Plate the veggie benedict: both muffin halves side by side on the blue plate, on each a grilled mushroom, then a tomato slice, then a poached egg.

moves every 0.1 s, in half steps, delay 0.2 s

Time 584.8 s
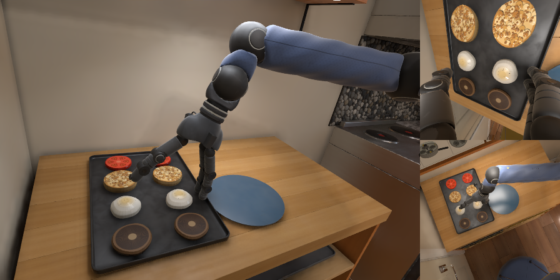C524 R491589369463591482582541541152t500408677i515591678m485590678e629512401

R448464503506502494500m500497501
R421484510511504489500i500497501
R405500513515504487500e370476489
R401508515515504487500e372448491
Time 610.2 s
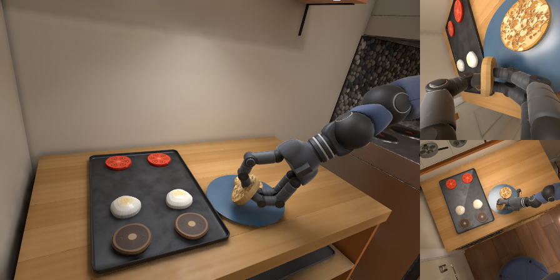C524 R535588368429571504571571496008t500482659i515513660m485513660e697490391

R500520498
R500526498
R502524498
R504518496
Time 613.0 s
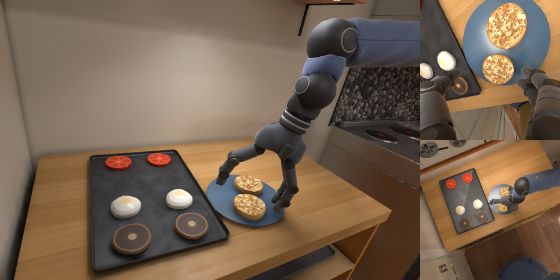C524 R538587368472596502596528495127t500425676i515575678m485574678e660488404

hold
R485490487506498504500t500495500i500504500m500504500
R465482474512494507500t500489500i500513500m500513500
R444476463516488509500t500486501i500517500m500516500
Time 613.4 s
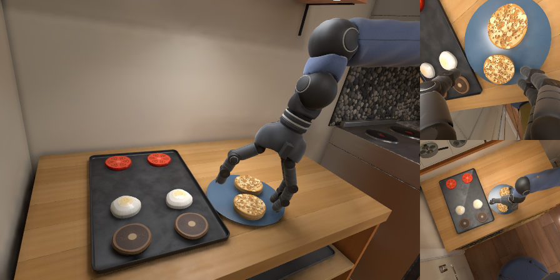C524 R537587368471596502596529495126t500425676i515573678m485573678e662488404

R430472458519486511500m500512500
R420474454520486509500t500496501e415506511
R415480449516484505500t500497499e395506508
R411488447510484499500e380508503
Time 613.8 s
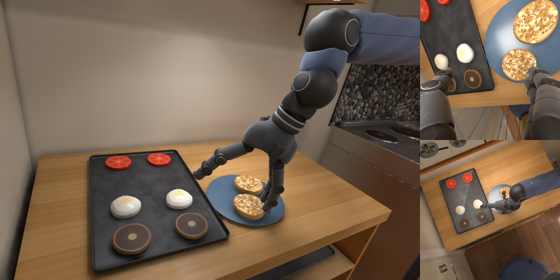C524 R522582360463592511593536509152t500411677i515591677m485591678e646490406

R411492447506484494500t500498499e376504499
R411496449504484492500e374482497
R411498449504484492500e372462493
R411502451504484492500e373450487
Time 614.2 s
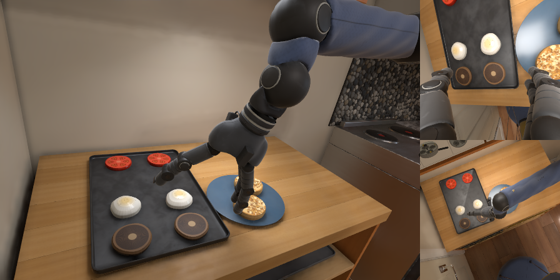C524 R506580351464592511592534520152t500408676i515591678m485591678e625491407

R413508451501484490500e379458479
R414516453493484486500e389480472
R416526455487484481500
R424528460485484479500
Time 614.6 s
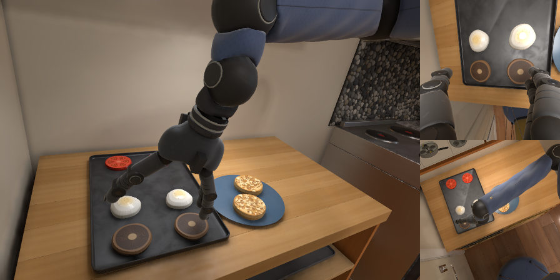C524 R487582341469595508591527532152t500408676i515591678m485591678e597481404

R434528466487488481500
R449520473491492487500
R465514480494494492500
R485506487496496496500
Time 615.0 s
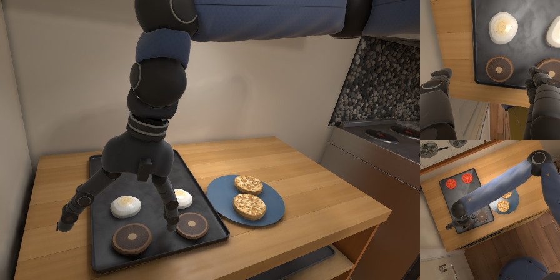C524 R472589333483599496591517539152t500408676i515591678m485591678e576483396

R496500494
hold
hold
R500512498502500496500e486484495
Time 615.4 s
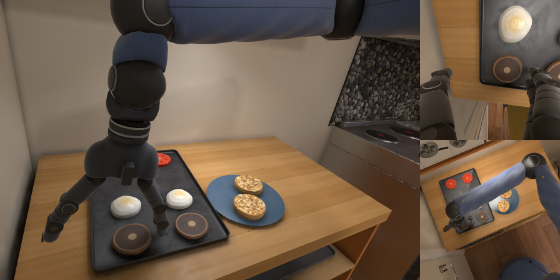C524 R469590331486599493590515540152t500408676i515591678m485591678e570484393

R500524500504500492500e471472488
R498526500504500492500e465478484
R500520500504502494500e475496487
R500514500502502496500
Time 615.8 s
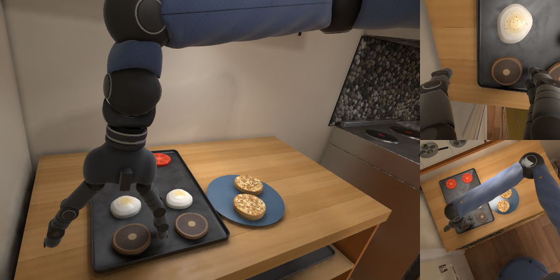C524 R469594331490599495591512541152t500408676i515591678m485591678e566481392

R498508496
R488504491
R479500487
R469498484
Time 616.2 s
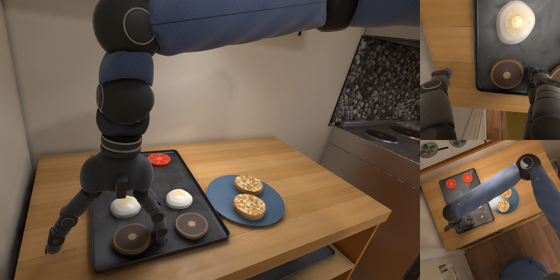C524 R468597331492600496591509540152t500408676i515591678m485591678e562481390

R465498482
R469498482
R479498487m500499500
R486498491
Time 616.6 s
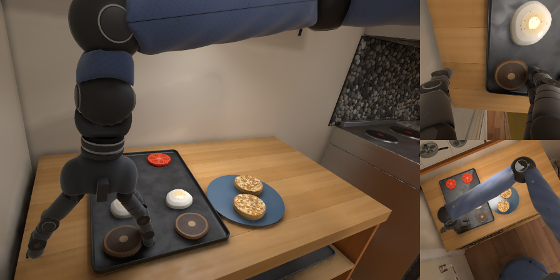C524 R462597329493600496591508540152t500408676i515591678m485591678e557481387

R492500496i500499501
hold
R498502496m500499501
hold
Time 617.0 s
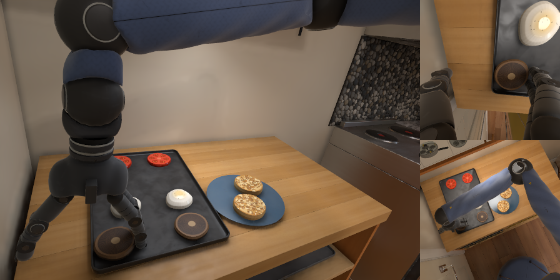C524 R459598328492600496591508540152t500408676i515592678m485591678e554481385

Ri500498501m500498501
Ri500497501
Rm500497501
Rt500505501i500493501m500494501
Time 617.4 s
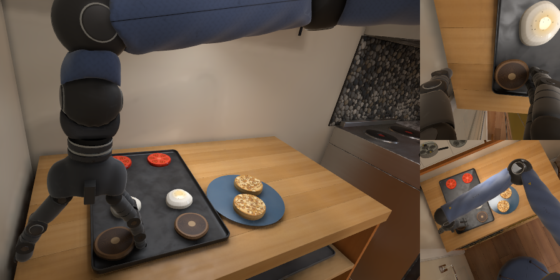C524 R459598328493600496591508540152t500408676i515592678m485592678e554481384

R496496494500500504500t500513500i500487500m500487500
R494492492498500508500t500512500i500487500m500487500
R500494496495498510500t500510499i500488500m500488500
R510494501495500510500t500507499i500487500m500487500
R516496505495500510500t500506500i500486501m500486501
